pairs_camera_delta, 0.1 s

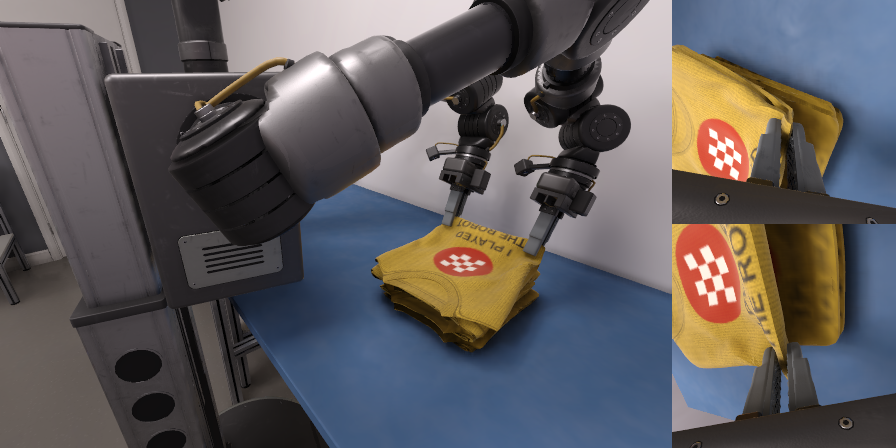R 344 42 558, -35 92 17, 72 14 68, 8. L 241 -7 678, -28 95 10, 73 15 67, 8. Base. Camera 382, -2 -92 -40

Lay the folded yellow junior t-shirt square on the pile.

R: position x=+5 y=+6 z=+7 rotation rx=+0.0 ry=+0.1 rz=-0.1 grip=-1 | L: position x=+5 y=+6 z=+7 rotation rx=+0.0 ry=+0.0 rz=-0.1 grip=-1 | base forward=+0 left=+0 turn_left=+0.0
